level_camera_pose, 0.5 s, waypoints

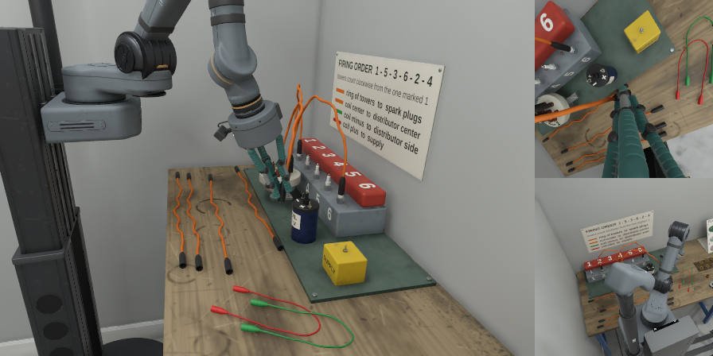R 38 331 772, 35 92 18, 37 4 -93, 20. Base. Camera 515, 1 37 93, 100 -3 0
R510583443535592518537504407020 B500500500

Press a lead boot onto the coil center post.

R524576458540579546542529414010
